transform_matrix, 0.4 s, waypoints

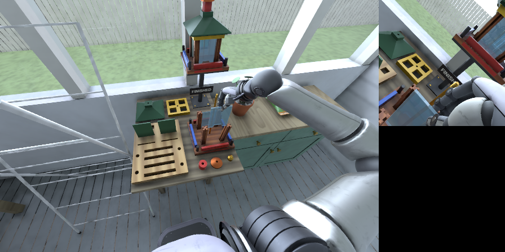R 474 -250 1064, 3 18 -98, 100 2 4, 0, tips 13 33 104, 19 45 105, 5 43 105, -8 36 47. Base. Head -15 51. Camera 124 -23 1440, 61 -17 -78, -27 -96 0
matrix: -0.028 0.999 0.035 0.474 0.984 0.022 0.176 -0.250 0.175 0.039 -0.984 1.064; gripper: 0.000; thumb: 0.013 0.033 0.104; index: 0.019 0.045 0.105; middle: 0.005 0.043 0.105; ring: -0.008 0.036 0.047
base: 0.000 0.000 0.000
head: -0.269 0.890

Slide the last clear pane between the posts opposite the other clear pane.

matrix: -0.051 0.998 0.033 0.474 0.982 0.044 0.183 -0.247 0.181 0.041 -0.983 1.002; thumb: 0.014 0.069 0.082; index: 0.016 0.028 0.096; middle: 0.003 0.021 0.089
